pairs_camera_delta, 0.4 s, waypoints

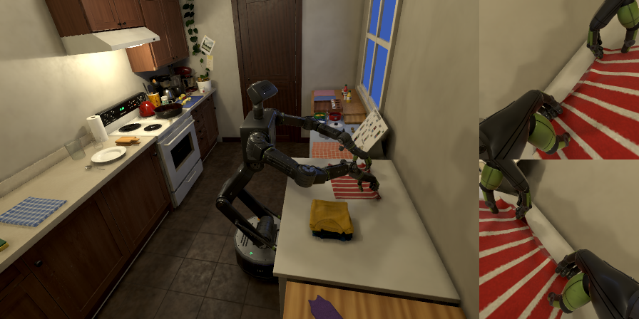R 726 165 1454, 26 82 51, 95 -31 1, 39, tips 15 20 124, 21 74 126, 4 74 126, -13 74 122, -28 76 109. L 784 54 1638, 22 89 40, -74 -11 66, 39, tips 15 -20 124, 21 -74 125, 4 -74 125, -12 -75 122, -28 -76 109. Base. Camera 1795, -11 -86 -49

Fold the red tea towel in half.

R: position x=+3 y=+18 z=+9 rotation rx=+0.1 ry=+0.0 rz=+0.2 grip=+1 thumb thumb_x=+0 thumb_y=-2 thumb_z=+0 index index_x=+0 index_y=+2 index_z=+0 middle middle_x=+0 middle_y=+2 middle_z=+0 ring ring_x=+0 ring_y=+2 ring_z=+0 little little_x=+0 little_y=+2 little_z=+0 | L: position x=+2 y=+18 z=+10 rotation rx=-0.1 ry=-0.1 rz=+0.0 grip=+1 thumb thumb_x=+0 thumb_y=+2 thumb_z=+0 index index_x=+0 index_y=-2 index_z=+0 middle middle_x=+0 middle_y=-2 middle_z=+0 ring ring_x=+0 ring_y=-1 ring_z=+0 little little_x=+0 little_y=-2 little_z=+0 | base forward=+0 left=+0 turn_left=+0.0
